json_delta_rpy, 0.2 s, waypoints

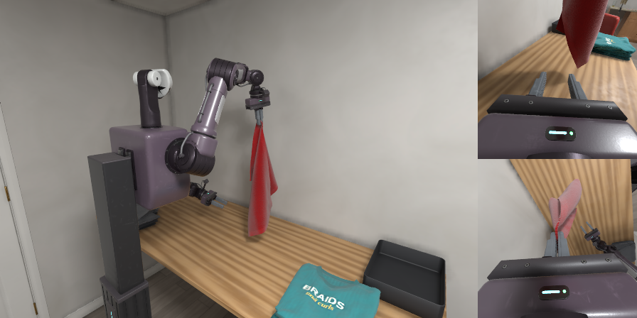R 556 -121 663, 20 0 -98, -92 34 -19, 3. L 519 104 179, 36 -88 -31, -93 -38 0, 44. Base. Camera -413 -844 779, 73 64 -24, 66 -75 0

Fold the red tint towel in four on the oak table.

{"right": {"position": {"x": -2.1, "y": -0.1, "z": -0.4}, "rotation": {"roll": -0.3, "pitch": -0.4, "yaw": 3.5}, "grip": 0.00}, "left": {"position": {"x": 0.0, "y": -0.1, "z": 0.0}}, "base": {"forward": 0.0, "left": -0.1, "turn_left": 0.0}}
